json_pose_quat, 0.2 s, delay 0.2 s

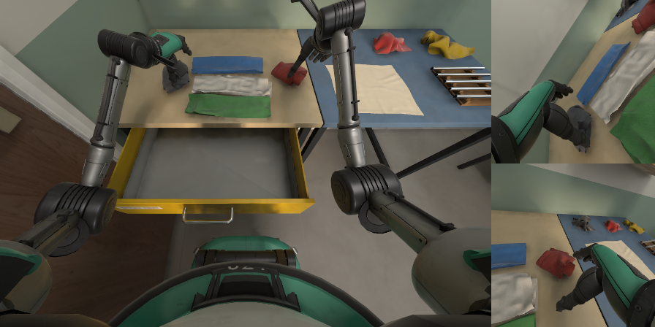R 688 -173 889, 27 27 -92, 79 -61 6, 96, tips 15 -12 123, 21 102 125, 4 106 125, -13 107 122, -28 103 103. L 687 210 879, 43 10 -90, -86 35 -37, 96, tips 15 12 123, 21 -104 125, 4 -106 126, -13 -107 122, -27 -101 104. Base. Head 0 50. Camera 165 0 1201, 47 0 -88, 0 -100 0
{"right": {"position": [0.688, -0.173, 0.889], "rotation": [0.059, -0.878, -0.437, -0.185], "gripper": 0.096, "thumb": [0.015, -0.012, 0.123], "index": [0.021, 0.102, 0.125], "middle": [0.004, 0.106, 0.125], "ring": [-0.013, 0.107, 0.122], "little": [-0.028, 0.103, 0.103]}, "left": {"position": [0.687, 0.210, 0.879], "rotation": [0.208, -0.564, 0.795, -0.086], "gripper": 0.096, "thumb": [0.015, 0.012, 0.123], "index": [0.021, -0.104, 0.125], "middle": [0.004, -0.106, 0.126], "ring": [-0.013, -0.107, 0.122], "little": [-0.027, -0.101, 0.104]}, "base": [0.000, 0.000, 0.000], "head": [0.001, 0.872]}

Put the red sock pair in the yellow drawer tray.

{"right": {"position": [0.687, -0.173, 0.889], "rotation": [0.059, -0.878, -0.437, -0.186], "thumb": [0.015, -0.011, 0.123], "index": [0.021, 0.106, 0.124], "little": [-0.028, 0.105, 0.102]}, "left": {"position": [0.686, 0.210, 0.880], "rotation": [0.208, -0.564, 0.794, -0.087], "index": [0.022, -0.106, 0.125], "little": [-0.028, -0.104, 0.102]}, "base": [0.020, 0.001, 0.000]}
